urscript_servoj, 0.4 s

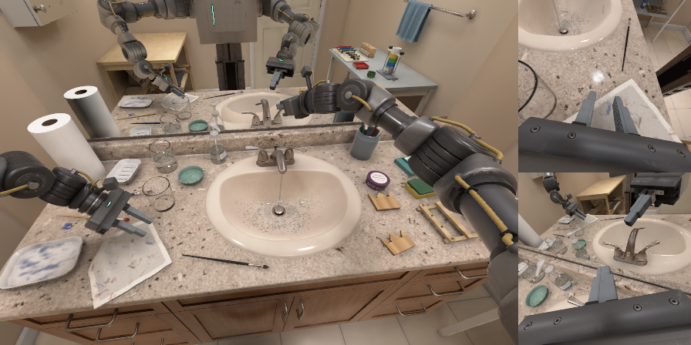R joints 77 24 -66 62 -37 -13 -104, 832 -135 1088, 75 47 -47, 53 -85 0, 0. L joints 96 54 -125 94 -33 39 -141, 492 284 923, -13 -69 -71, -98 19 -1, 30. Torso joints 763. Base. Head -5 44. Camera 132 -6 1463, 71 -6 -70, -8 -100 0
servoj([1.3526, 0.4222, -1.1530, 1.0903, -0.6425, -0.2346, -1.8186]) # right
rq_move(255) # right
servoj([1.6784, 0.9370, -2.1826, 1.6449, -0.5839, 0.6844, -2.4684]) # left
rq_move(186) # left
set_torso([0.763])
set_base([0.000, 0.000, 0.0000])
set_head([-0.0792, 0.7759])

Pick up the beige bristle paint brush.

rq_move(254) # right
servoj([1.7059, 0.8981, -2.3064, 1.2772, -0.6558, 0.9959, -2.6863]) # left
set_base([0.000, 0.000, 0.0001])
